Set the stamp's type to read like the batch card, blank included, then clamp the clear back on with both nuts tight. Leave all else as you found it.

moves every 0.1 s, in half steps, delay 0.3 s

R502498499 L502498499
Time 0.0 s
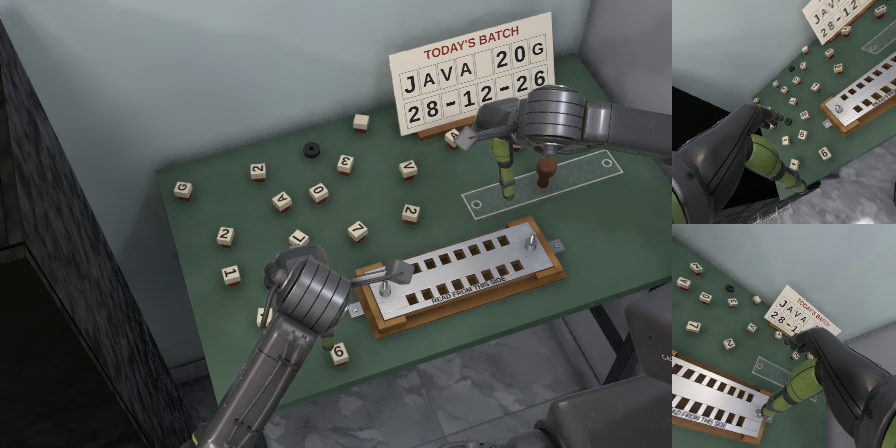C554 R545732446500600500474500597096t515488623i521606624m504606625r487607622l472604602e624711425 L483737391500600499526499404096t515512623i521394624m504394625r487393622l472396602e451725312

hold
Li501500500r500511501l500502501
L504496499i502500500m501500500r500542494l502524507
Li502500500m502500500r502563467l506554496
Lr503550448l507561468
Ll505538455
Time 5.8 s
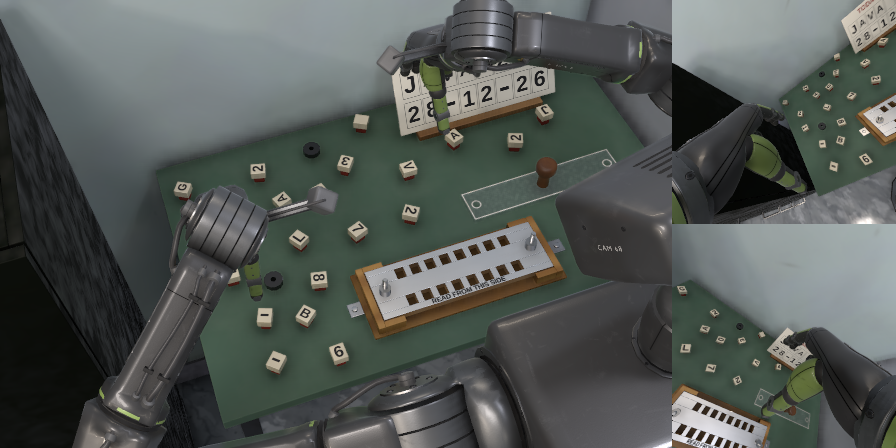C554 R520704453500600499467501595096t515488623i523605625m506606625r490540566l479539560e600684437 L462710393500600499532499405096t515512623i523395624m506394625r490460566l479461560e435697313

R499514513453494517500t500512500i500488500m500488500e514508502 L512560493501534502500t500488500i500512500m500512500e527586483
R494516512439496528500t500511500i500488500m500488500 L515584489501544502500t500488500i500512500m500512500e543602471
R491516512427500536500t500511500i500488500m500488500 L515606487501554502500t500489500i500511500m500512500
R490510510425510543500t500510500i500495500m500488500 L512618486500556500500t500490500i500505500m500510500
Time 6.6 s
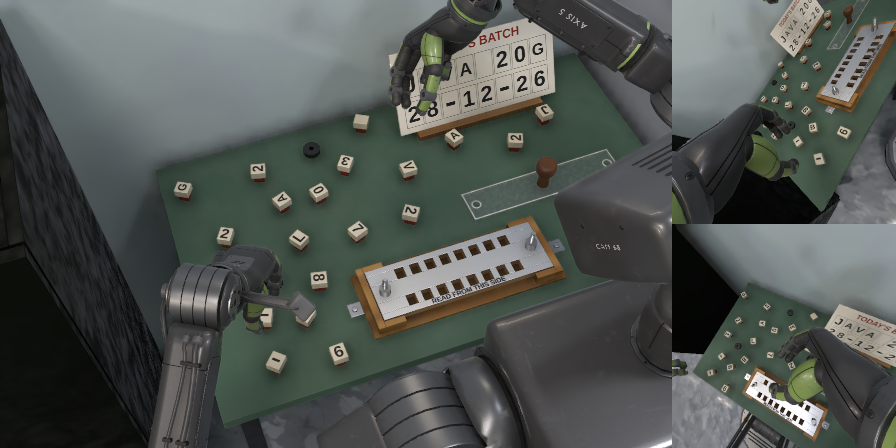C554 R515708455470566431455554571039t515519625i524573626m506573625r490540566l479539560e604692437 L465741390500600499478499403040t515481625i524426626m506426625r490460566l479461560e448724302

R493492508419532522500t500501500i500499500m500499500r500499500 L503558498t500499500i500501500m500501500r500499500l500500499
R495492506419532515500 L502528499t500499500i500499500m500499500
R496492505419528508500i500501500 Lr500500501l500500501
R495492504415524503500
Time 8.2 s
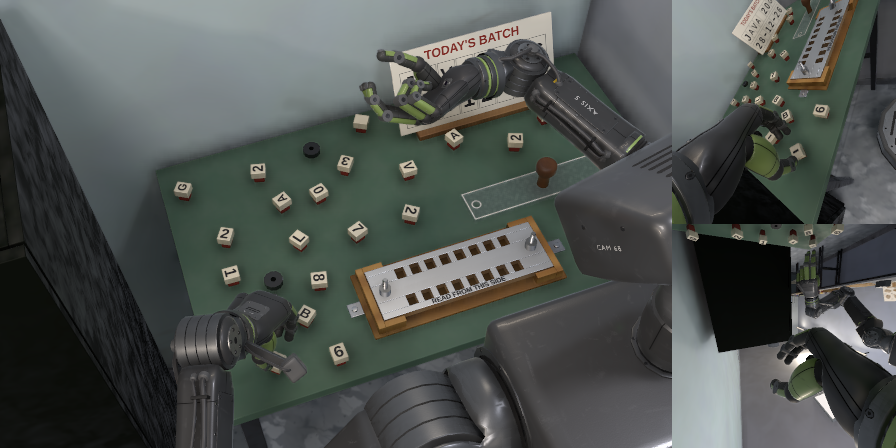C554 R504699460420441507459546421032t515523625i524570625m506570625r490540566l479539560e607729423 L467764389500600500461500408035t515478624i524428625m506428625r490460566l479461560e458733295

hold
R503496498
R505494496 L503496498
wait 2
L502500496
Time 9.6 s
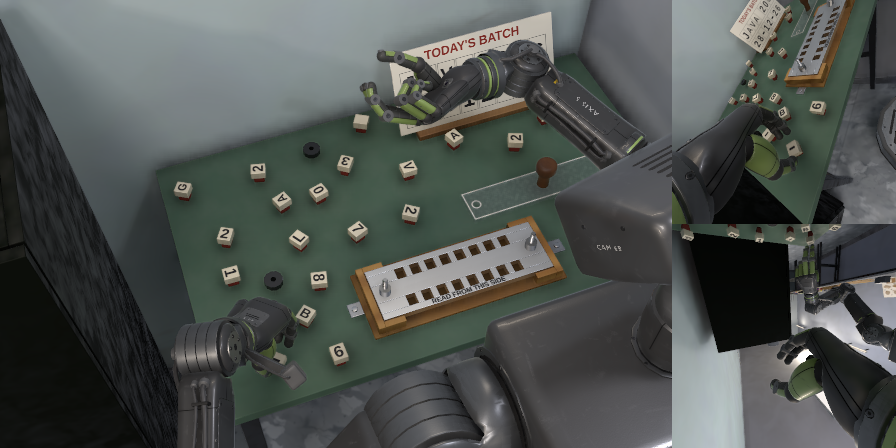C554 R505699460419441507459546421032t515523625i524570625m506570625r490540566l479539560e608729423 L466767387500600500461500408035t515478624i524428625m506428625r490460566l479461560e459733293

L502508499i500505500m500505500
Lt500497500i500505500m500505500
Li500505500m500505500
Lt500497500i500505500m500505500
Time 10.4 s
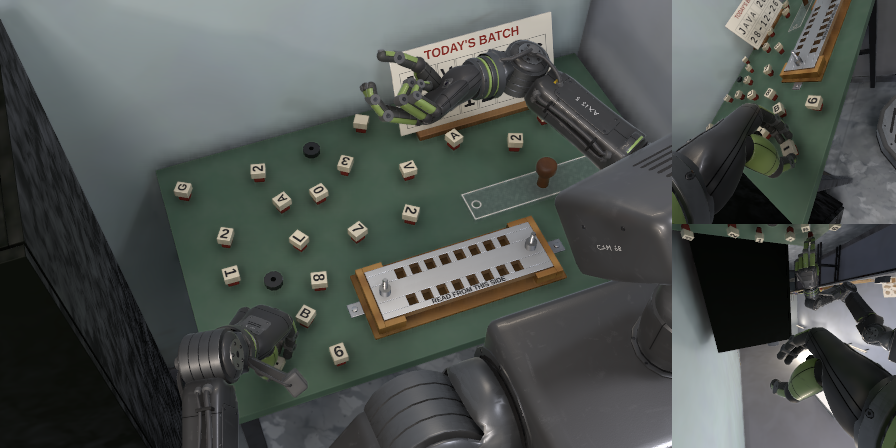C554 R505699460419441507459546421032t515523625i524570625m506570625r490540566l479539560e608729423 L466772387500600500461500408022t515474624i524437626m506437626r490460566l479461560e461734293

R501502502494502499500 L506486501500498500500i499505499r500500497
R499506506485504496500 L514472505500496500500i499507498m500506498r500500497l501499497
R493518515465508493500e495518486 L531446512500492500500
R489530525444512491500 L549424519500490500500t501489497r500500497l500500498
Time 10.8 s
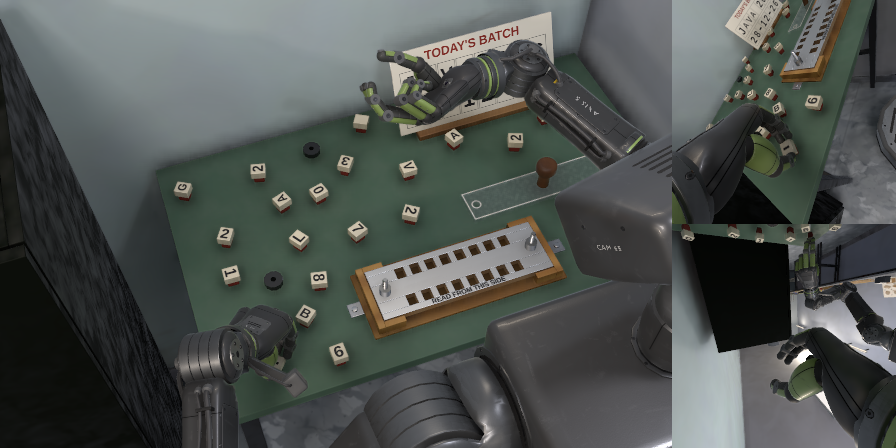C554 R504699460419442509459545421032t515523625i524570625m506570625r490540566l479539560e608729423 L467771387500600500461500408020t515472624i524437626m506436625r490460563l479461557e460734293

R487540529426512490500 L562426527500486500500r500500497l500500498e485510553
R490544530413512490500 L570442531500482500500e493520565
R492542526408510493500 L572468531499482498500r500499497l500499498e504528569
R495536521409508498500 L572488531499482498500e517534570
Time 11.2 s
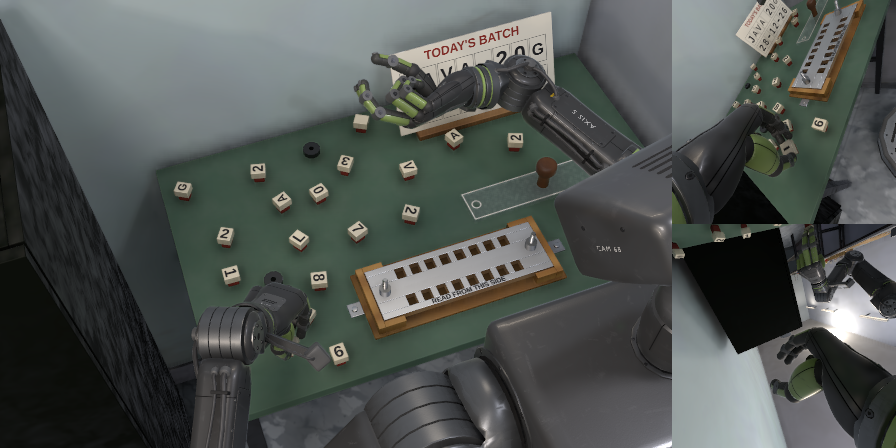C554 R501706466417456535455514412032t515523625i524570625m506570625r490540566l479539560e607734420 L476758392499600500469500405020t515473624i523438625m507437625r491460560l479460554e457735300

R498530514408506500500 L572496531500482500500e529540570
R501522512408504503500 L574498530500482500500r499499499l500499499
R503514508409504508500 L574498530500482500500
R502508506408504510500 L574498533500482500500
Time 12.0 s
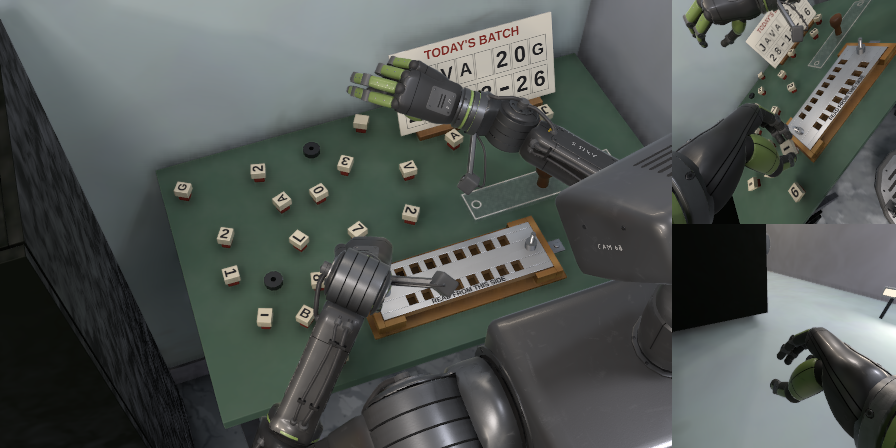C554 R499720474419525553452419465032t515523625i524570625m506570625r490540566l479539560e612737417 L505753405500600500495500400020t515473624i524438625m507437625r490458557l478459551e468748328

R500536527416530500500 L571498530500482500500
R504556532419538488500 L571498530500480500500e557502565
R513576531429544475500 L571498530501480502500e546492566
R522590526442544461500 L570498531501482502500e553490558
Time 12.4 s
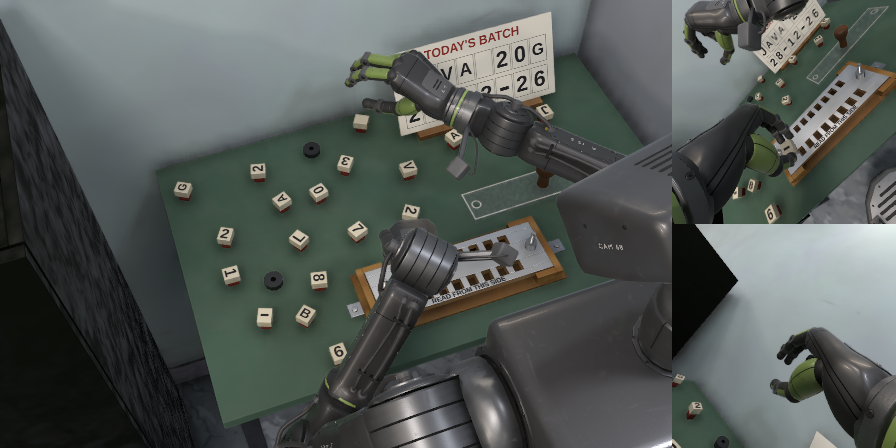C554 R498725478421550537459414530032t515523625i524570625m506570625r490540566l479539560e614733421 L520753412500600500510500400020t516472624i524437626m507437625r490457556l478459551e482753343

R531592512452538451500 L567502530500482500500e562492547
R540588498458532446500 L565506527500484500500
R548580484463526443500 L550520520500488500500
R549570476466520440500 L534534512502492499500
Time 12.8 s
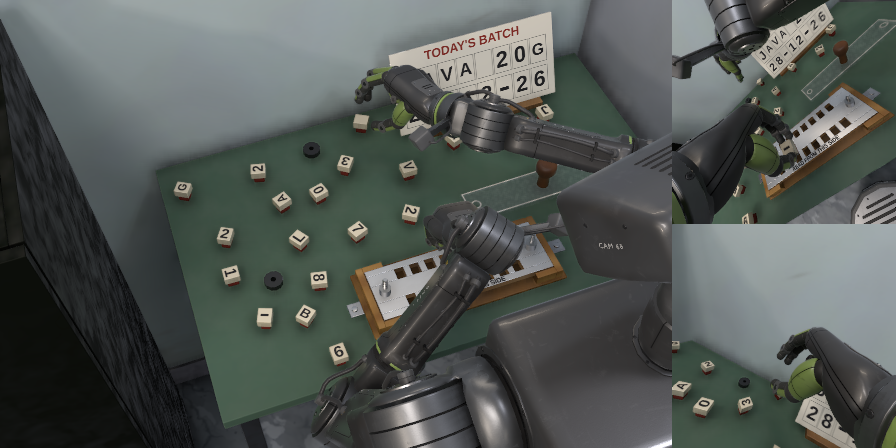C554 R503746484451584523462456581032t515523625i524570625m506570625r490540566l479539560e610722428 L537754420500600500526500403020t516472624i524437626m507437625r490457556l478459551e497752359

R541546475474512452500 L515540504502496499500m499504499
R531526478482506466500 L504534499
R518512487490502480500 L500520497
L499508498
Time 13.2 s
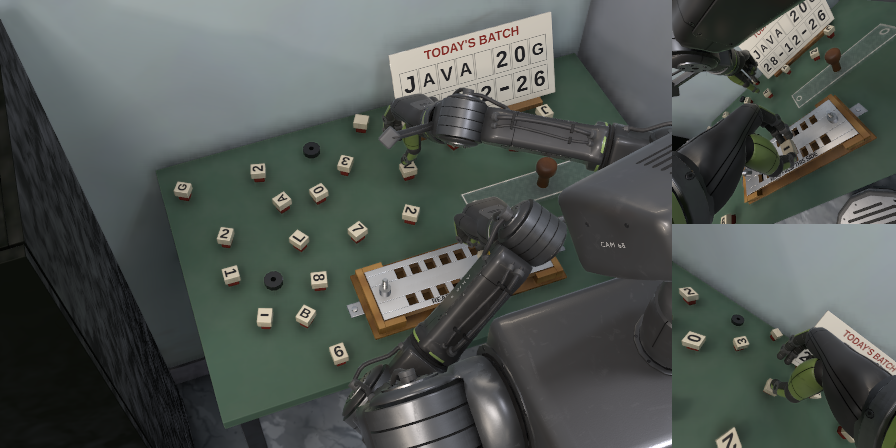C554 R515763479491599505465493594032t515523625i524570625m506570625r490540566l479539560e602717430 L545760424500600500533500405020t516472624i524437626m506437625r490457556l478459551e504753360

R500498497 L500500500t501491498m500504499
Lt500492498i499504498m500503499
hold
Li499504499
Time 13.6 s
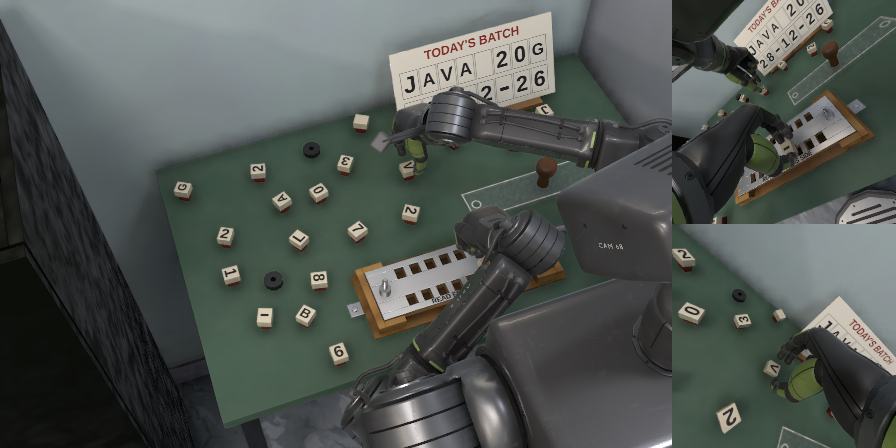C554 R517765477500600500466500594032t515523625i524570625m506570625r490540566l479539560e600716430 L545763424500600500532500405020t516472624i524437626m506437625r490457556l478459551e504754358

L500498497500498500500
hold
hold
R499496498
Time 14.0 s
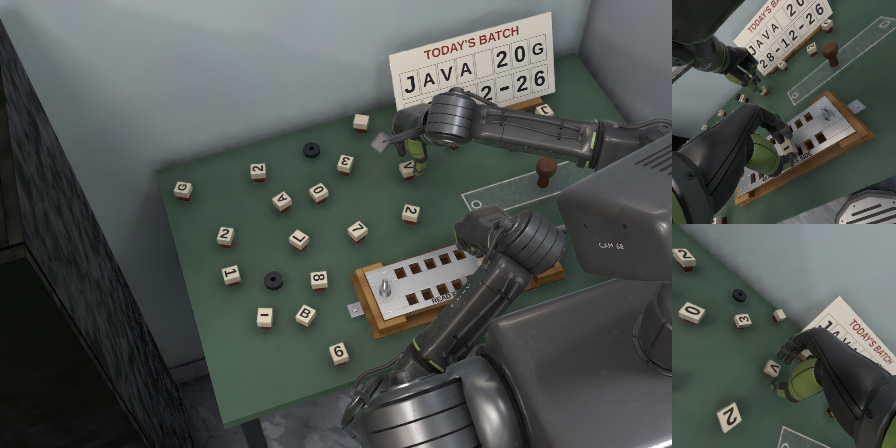C554 R517765477500600500466500594032t515523625i524570625m506570625r490540566l479539560e600716430 L545763424500600500533500405020t515472624i524437625m506437625r490457556l478459551e504754358

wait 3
R496500501 L502500499500504500500
R492502503500502500500 L504502499500506500500
R492502503 L504506499500504500500
R494502502 L502510499
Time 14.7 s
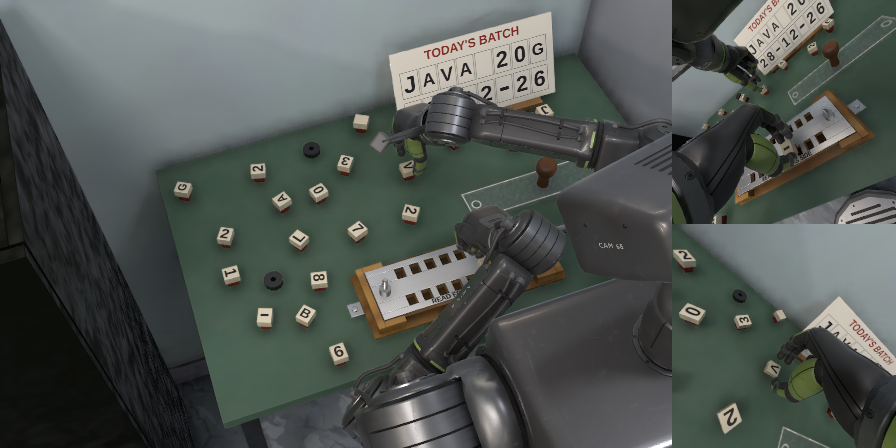C554 R517765477500600500466500594032t515523625i524570625m506570625r490540566l479539560e600716430 L545764424500600500533500406020t515472624i524437626m506437625r490457556l478459551e504754358

R496508501 L500514497
R499514498 L500516497
R500516497 L500512497
R502516499t500505500i500496500m500495500 L500508497
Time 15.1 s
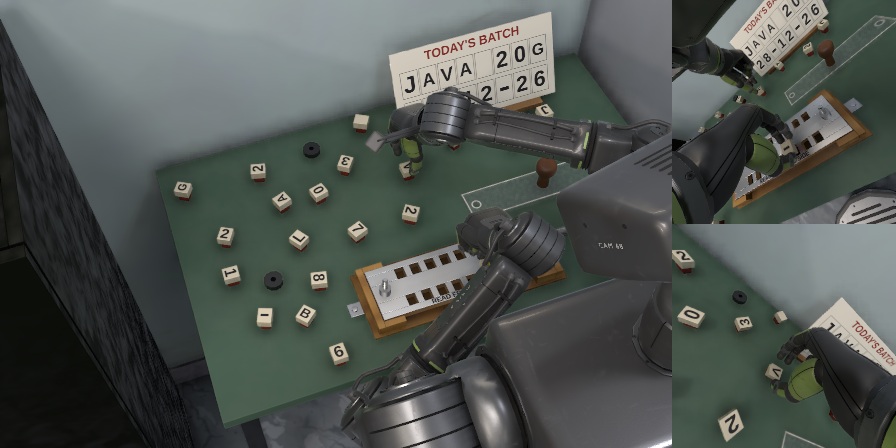C554 R515766479500600500467500594032t515523625i524570625m506570625r490540566l479539560e597716429 L546766424500600500530500405020t515472624i524437626m506437625r490457556l478459551e503754357

R502512499
R500506497t500505500i500496500m500495500
Rt500505500i500496500m500495500 L500498500
Rt500505500i500496500m500495500
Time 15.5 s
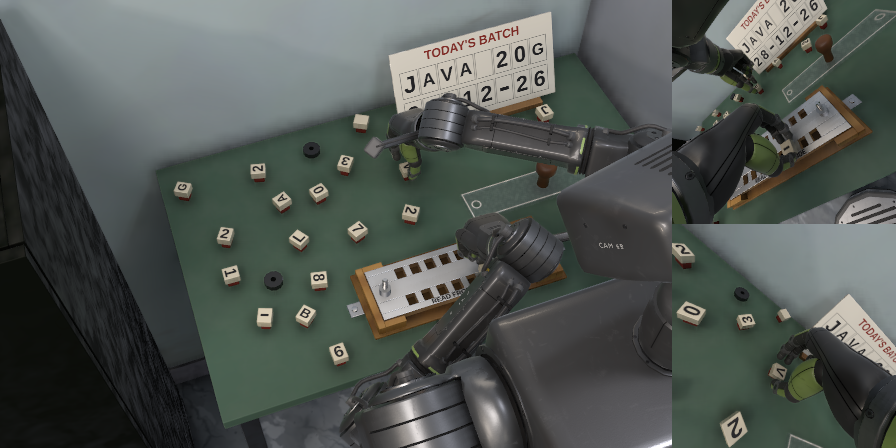C554 R515769479500600500467500594030t515524625i524570625m506569626r490540566l479539560e596717428 L546768424500600500530500405020t515472624i524437626m506437625r490457556l478459551e503755356

Rt500502500i500496500m500497500
Rt500502499i499500500m500498499
Rt500507498i499499499m500497498r500500499l500500499
Rt501512497i499497499m500495498r500500497l501500497
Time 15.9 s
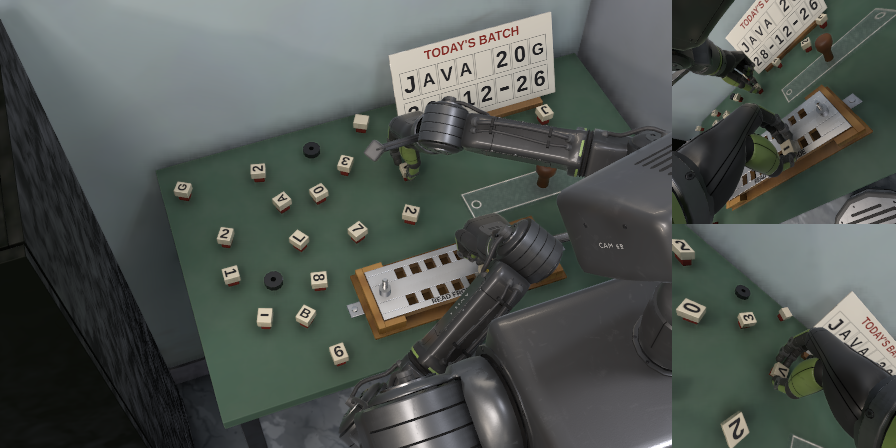C554 R515770478500600500467500594020t515529625i524564625m506563626r490540566l479539560e596718428 L546769424500600500530500405020t515472624i524437626m506437625r490457556l478459551e503755355

Rt501513497i500495499m500494498
Rr500500497l501501497
Rt500511497m500493497r500500497l501500497
L499498498
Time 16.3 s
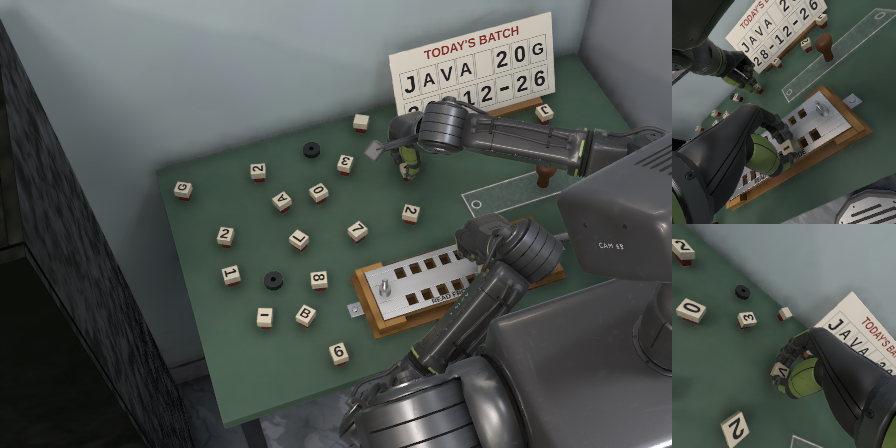C554 R515770479500600500467500594018t516531624i523564625m506563626r490540564l479539558e596718428 L546768424500600500530500405020t515472624i524437626m506437625r490457556l478459551e503755356

Rr500500497l500500498
hold
Rr500500497l500500498
hold
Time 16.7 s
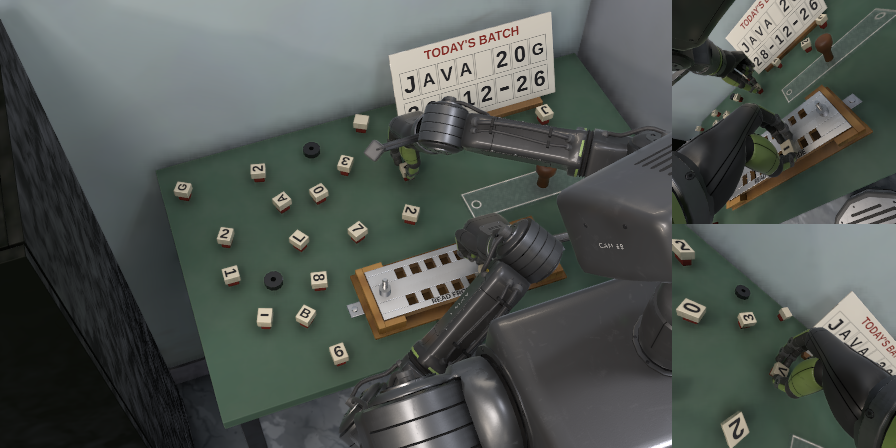C554 R515770478500600500467500594017t516531624i524564625m507563626r490540561l480539555e596718428 L546768424500600500530500405020t515472624i524437626m506437625r490457556l478459551e503755355

Rr499501498l500501498 Lt500496499i500502499m500502499
Lt501500500i500501500m500501500
L500498497t500502500i500498500m500498500
Rr500501499l500501499 Lt500504500i500495500m500495500
Lt500505500i500492500m500492500r500501502l500501502
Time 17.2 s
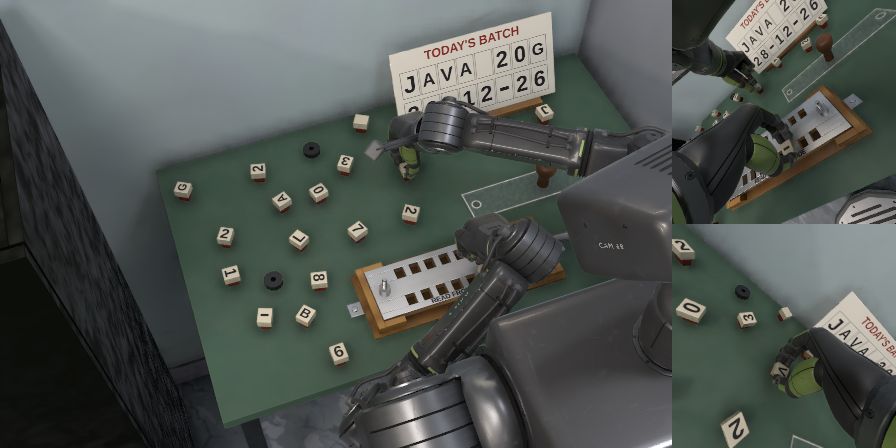C554 R515770479500600500467500594017t516531624i524564625m507563626r490540558l479540552e596718428 L546768424500600500530500405021t515473624i524437626m506437625r490457556l478459551e503755355

Lt500502500i500494500m500495500r500503503l500501504
Rr500501499 Li500497500r500502506l500501503
Lr500501504l501501505
Li500501500r500500503l501501504
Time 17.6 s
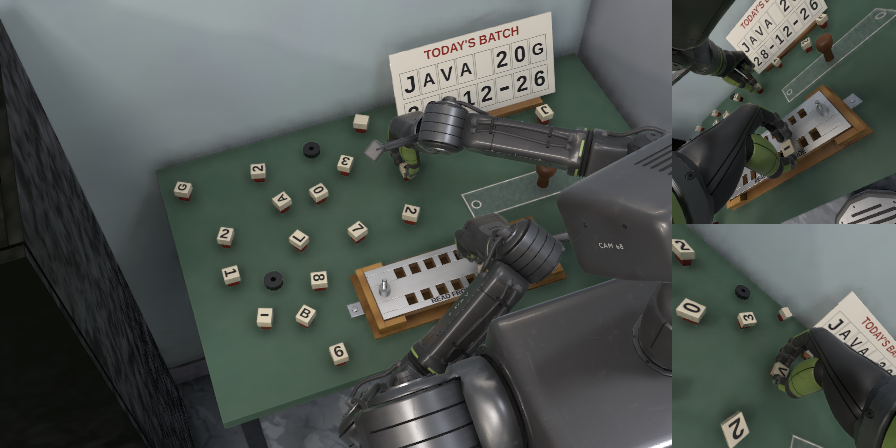C554 R515770479500600500467500594017t516531624i524564625m507563626r490542557l478541551e596718428 L546768424500600500530500405030t515477624i524432626m506432626r490458556l478459552e503755355

Lr500500502l501501504
Lt499500500r500500502l500500502
Lr500500502
Lr500500502
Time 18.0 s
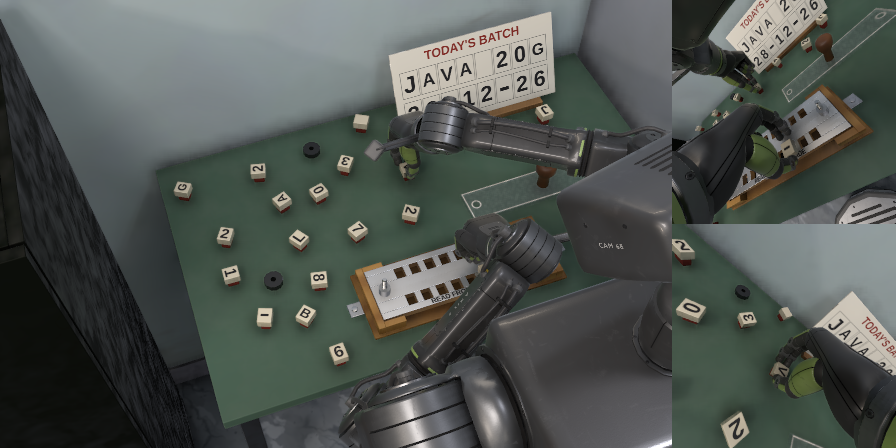C554 R515770479500600500467500594017t516531624i524564625m507563626r490542556l478541551e596718428 L546768424500600500530500405032t516477624i524429626m506430626r490460562l479461558e503755355

Lr500500502
hold
Re496506495
Re494524485
Re488536477
Re485538473
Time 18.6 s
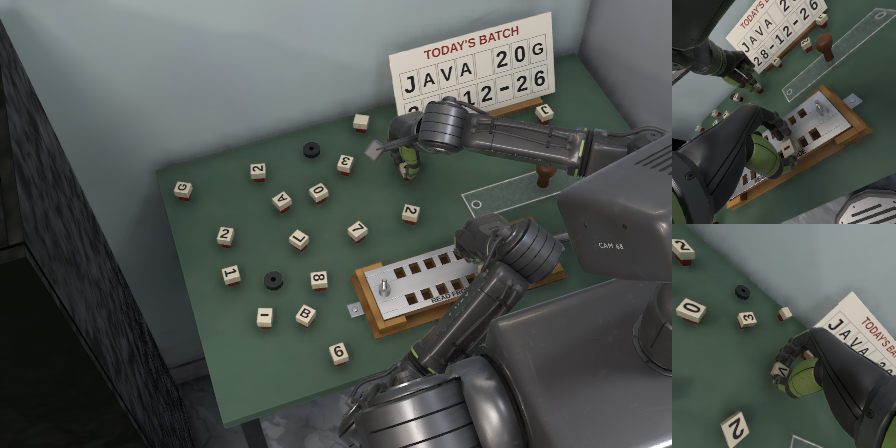C554 R515770479500600500467500594017t516531624i524564625m507563626r490542556l478541551e596718428 L546768424500600500530500405032t515477624i524430626m506430626r490460566l478461559e503755355

Re484536472
Re480534470
Re476530468
Re476528468
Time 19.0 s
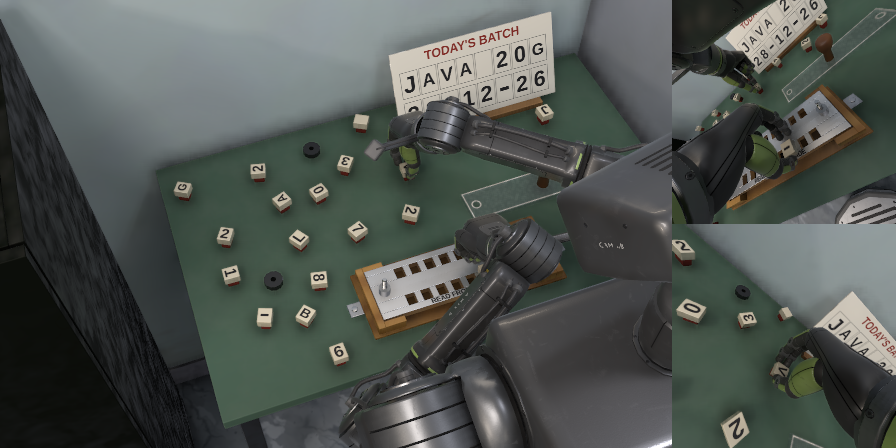C554 R515770479500600500467500594017t516531624i524564625m507563625r490542556l478541551e595724424 L546768424500600500530500405032t515477624i524430626m506430626r490460566l478461559e503755355

Re474526467
hold
Re490504490
hold
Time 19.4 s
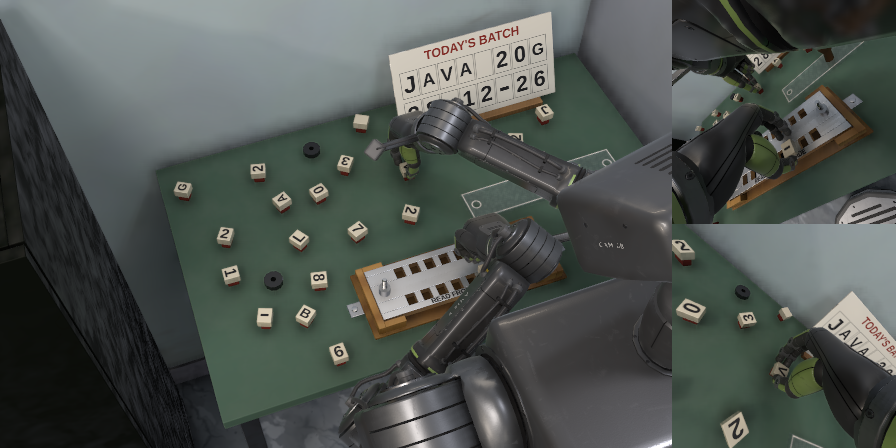C554 R515770479500600500467500594017t516531624i524564625m507563625r490542556l478541551e589733415 L546769424500600500530500405032t515477624i524430626m506430626r490460566l478461559e503755355

hold
hold
R504486495500498500500 L493486500500498500500
R503470490500492500500e516494515 L484470505500496500500
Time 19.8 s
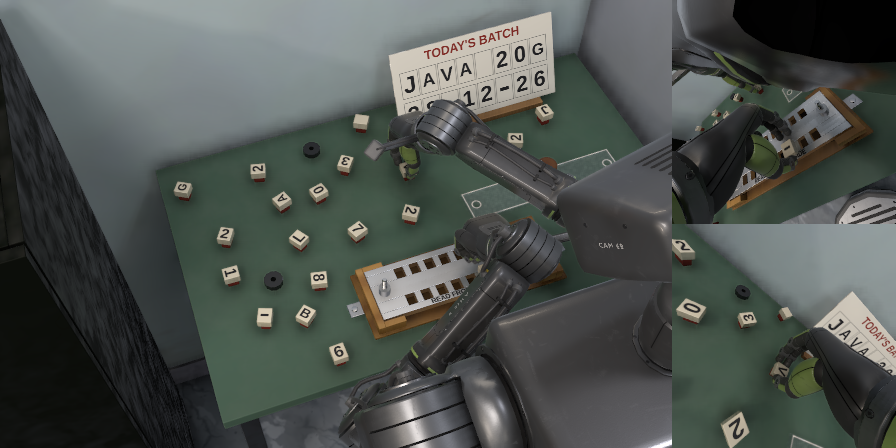C554 R515770479500600500466500594017t516531624i524564625m507563625r490542556l478541551e588733413 L546768424500600500530500405032t515477624i524430626m506430626r490460566l478461559e503755355

R503444478500480500500e529490526 L458454514500490497500
R507426465500468500500e535490524 L432448523502482496500t500501500i500498500m500498500
R507432452498458501500 L410462529504478495500
R507452445497452500500 L396484534502476493500e454488502
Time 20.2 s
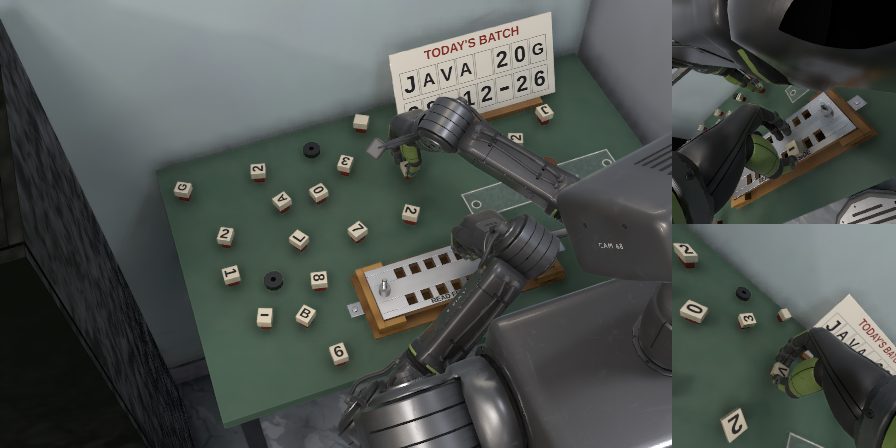C554 R515768478500600500464500593017t516531624i524564625m507563625r490542556l478541551e590733415 L544766425500600500532500405032t515477624i524430626m506430626r490460566l478461559e502754357

R509476444499450498500 L393494537502474493500e450488500
R510490446500450500500 L391496538504472495500e437480502
R510496446498450501500 L392498535505472496500e440478499
R509498444497450500500 L390496536506472495500e463488497
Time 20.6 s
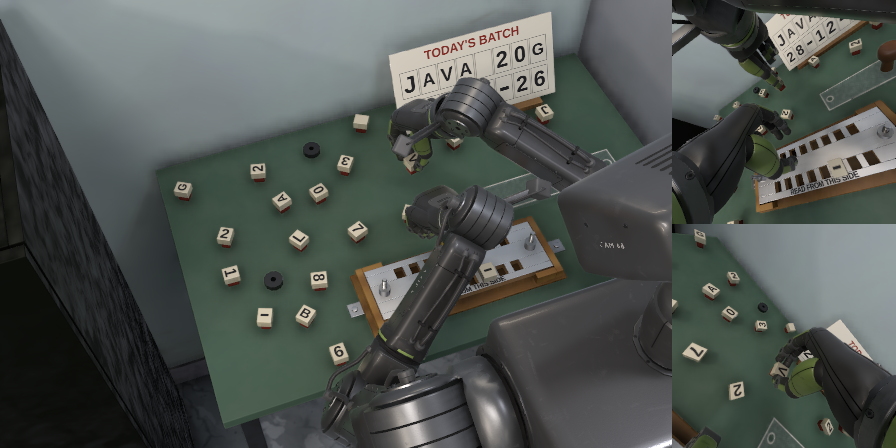C554 R517755468500600500438500579017t516531624i524564625m507563625r490542556l478541551e598733418 L526759431504600502546500411035t515478624i524428626m506428626r490460566l478461559e495752359

R509498444497450500500 L393496537505474494500
R511498445498450501500 L392498535505474496500
R511498445498450501500 L392496535506474498500
R510498446500450500500 L394498535506474495500
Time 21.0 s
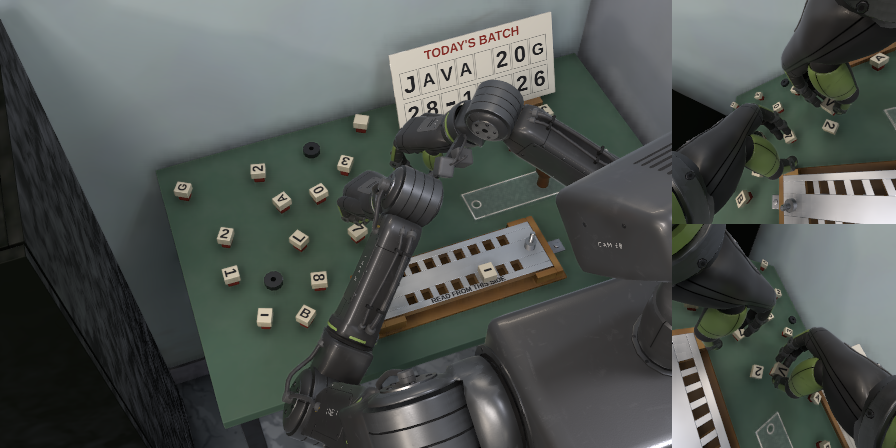C554 R519754455500600500411500546017t516531624i524564625m507563625r490542556l478541551e606735418 L499758441508599506565500424035t515478624i524428626m506428626r490460566l478461559e483748359

R510498446500450500500 L393496537506472495500
R510498446497452500500 L394496535506472498500
R510500446497452500500 L393496534506472498500
R510506450500454500500 L395498533508474497500
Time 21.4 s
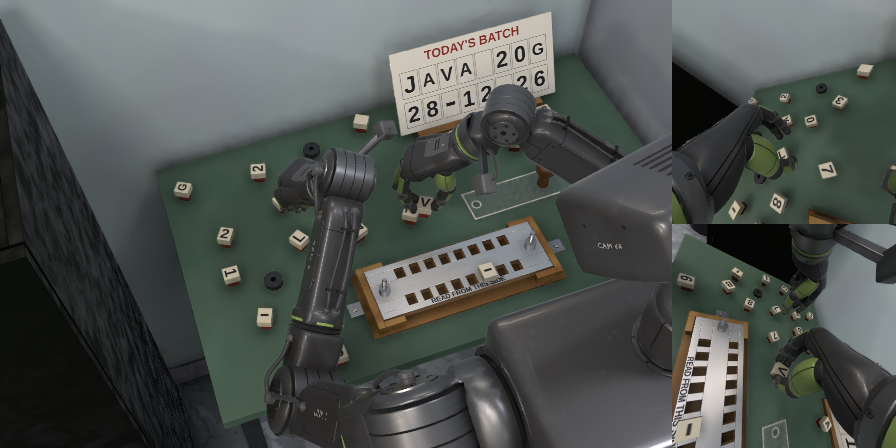C554 R521753443500600501400499510017t516531624i524564625m507563625r490542556l478541551e611736419 L475758449510599512579499439035t515478624i524428626m506428626r490460566l478461559e478743361

R509520461500464500500 L396498534508474497500
R507534472499476498500 L394496535507472500500
R504540485499488498500 L399496535507474500500
R502534493498496501500 L405500533506476501500
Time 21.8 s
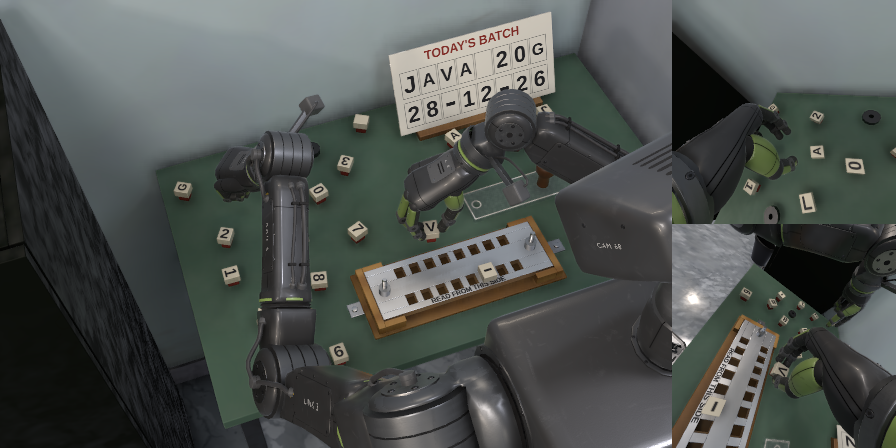C554 R523754433500600501402500478017t516531624i524564625m507563625r490542556l478541551e612735419 L454758456510598517589499454035t515478624i524428626m506428626r490460566l478461559e475739365

R503520498 L426512524506480501500
L452524516504486502500
R502498499 L476530508
L495528504501498502500
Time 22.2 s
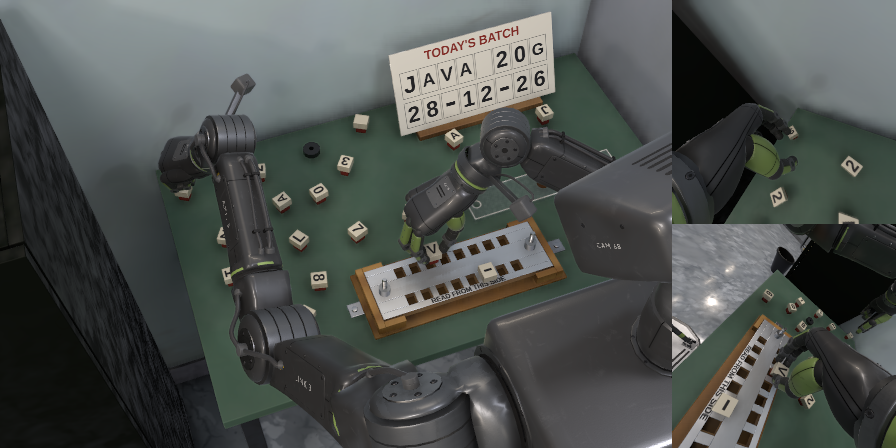C554 R523762430500600500406500467017t516531624i524564625m507563625r490542556l478541551e612738417 L430759464508597523596499472035t515478624i524428626m506428626r490460566l478461559e472728374

L503516500
R502498499t501511497i499494498m499494498r500501500 L503504498
L503498498
hold
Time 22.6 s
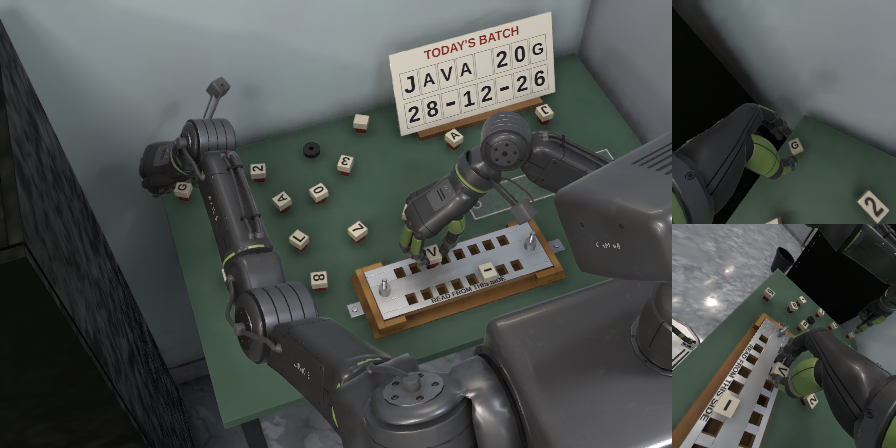C554 R523763430500600500406500467017t516531624i524564625m507563625r490542556l478541551e613738416 L423765467506597525598500478035t515478624i524428626m506428626r490460566l478461559e472725377

hold
hold
hold
R504498499 L506496498
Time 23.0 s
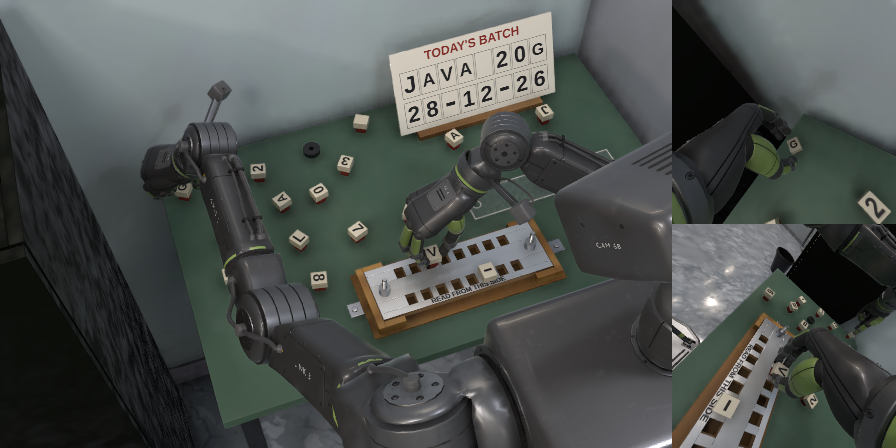C554 R523763430500600500405500467017t516531624i524564625m506563626r490543556l478541551e613738416 L423766467506597525598500478035t515478624i524428626m506428626r490460566l478461559e472725377

hold
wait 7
R499500498500496500500 L500498500
R494502499500492500500 L498500504500498500500
R494504499 L498500507
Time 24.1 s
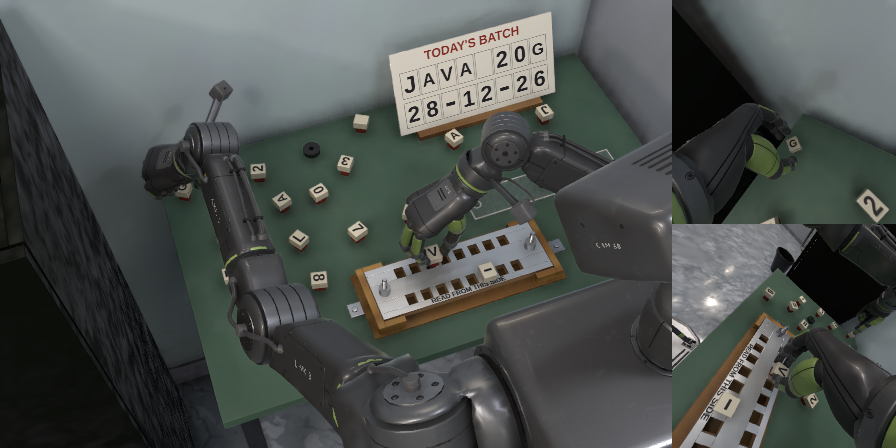C554 R523763430500600500405500467017t516531624i524564625m506563626r490543556l478541551e613738416 L424766467506597525598500478035t515478624i524428626m506428626r490460566l478461559e472725377

R500506500500498500500 L496498505
R503510498 L495498504
R503512498 L498500504
R503510498 L501508502
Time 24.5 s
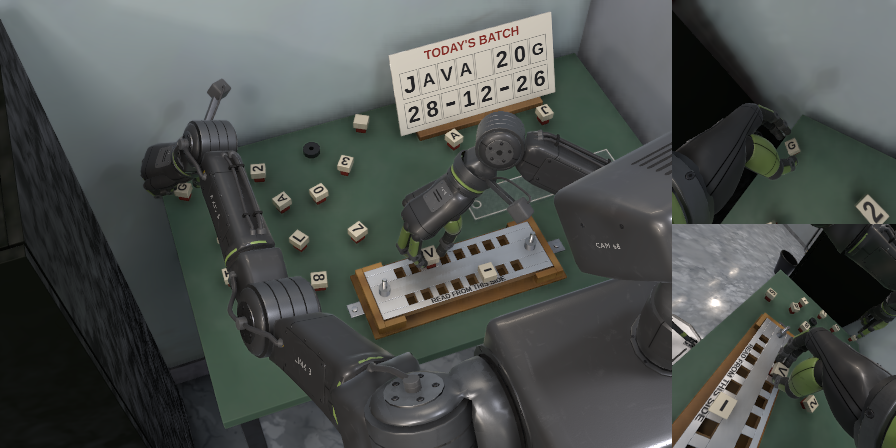C554 R522765430500600500407500464017t516531624i524564625m506563626r490543556l478541551e612738416 L423767468506597525598500479035t515478624i524428626m506428626r490460566l478461559e472723379

R502508499 L502516499
L502518499
L503516498t500495500i500506500m500506500
L503510498
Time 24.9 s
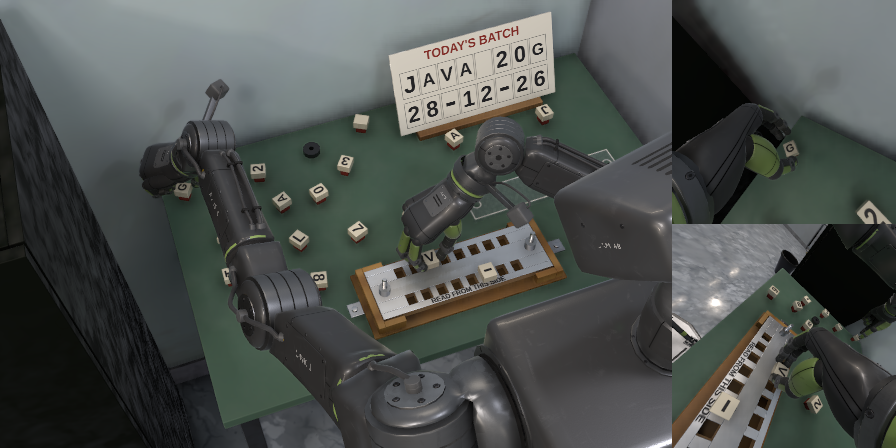C554 R522767430500600500407500464017t516531624i524564625m506563626r490543556l478541551e612739416 L422769469505597525598500479035t515478624i524428626m506428626r490460566l478461559e473721380

L503506498t500495500i500506500m500506500
Rt500511497 L503500498t500496500i500506500m500506500
Lt500496500i500506500m500506500
L502498496500498500500t500499500i499502500m500501500
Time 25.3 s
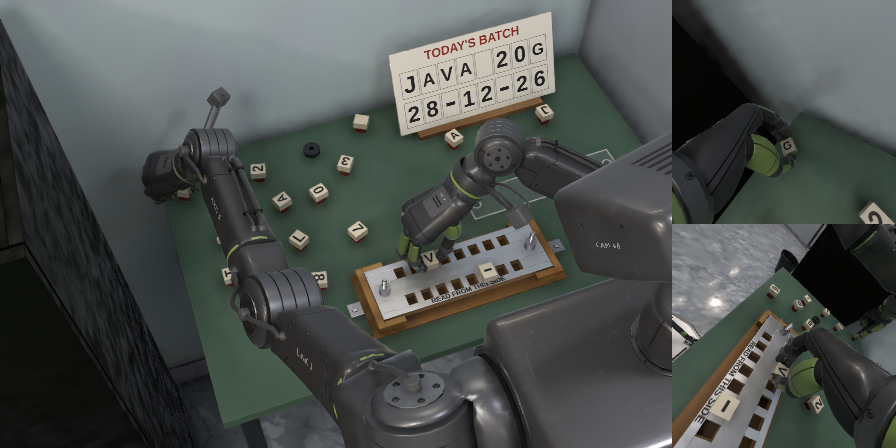C554 R522768430500600500407500464017t516531624i524564625m506563626r490543556l478541551e612739416 L422772470505597525598500479025t515473624i524434626m506433626r490460566l478461559e473721381

Lt501494499i499502499m500501499r500500499
L503498498t501489497i499503498m500503498r500500497l501500498
Lt501487496i499505498m500505497
Rt500508498i500496499m500496499 L503496498t501489497i499506498r500500497l501500497
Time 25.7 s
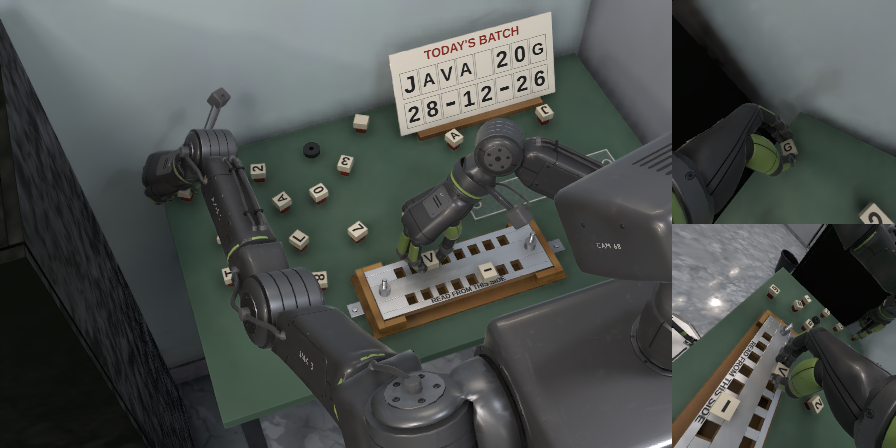C554 R522768430500600500407500464017t515531624i524564625m506563626r490543556l478541551e612739416 L422772469505597525598500480022t515474625i524436626m506436626r490460566l478461559e473721381

Rt500503500i500499500m500499500 L509486496501502502500t501489497i499508498m500507498r500500497
Rt500499500i500501500m500501500 L520470493501504502500r500500497l500500498
Rt500497500i500503500m500503500 L543444488500510500500m500506498r500500497l500500498e492524476
R504496499t500495500i500505500m500505500 L570422483500516500500
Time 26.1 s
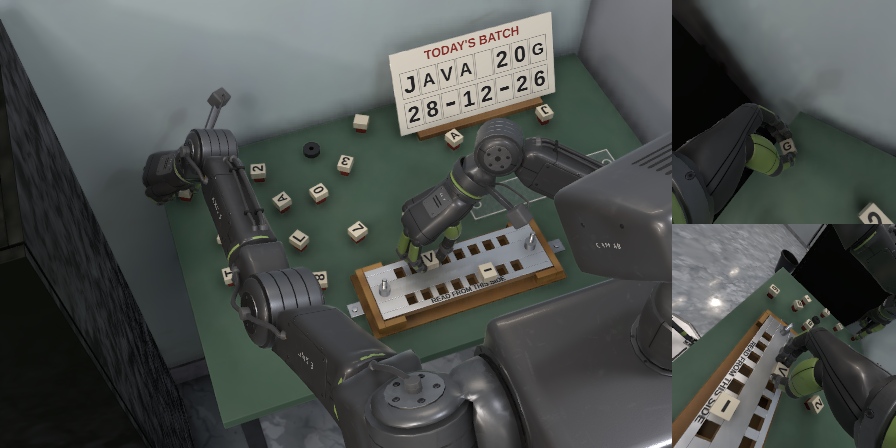C554 R522768430500600500407500464018t515531625i524564625m506563626r490543556l478541551e612739416 L422772469505597525598500479020t515471624i524436625m506436625r490460562l479461557e473721381

R506486505501504502500t500495499i500505500m500505499r500498503l500500503 L589422479500520500500i499506499r500499497l500499498
R507472517501510502500i500502500r500497504l500499503 L602436477499524498500
R513460545500526503500t500499500m500501500r500498507l501498506 L608460475499526498500i499506498l500499498
R518456571500540503500t500497500i500503500m500503500 L608484475500524500500
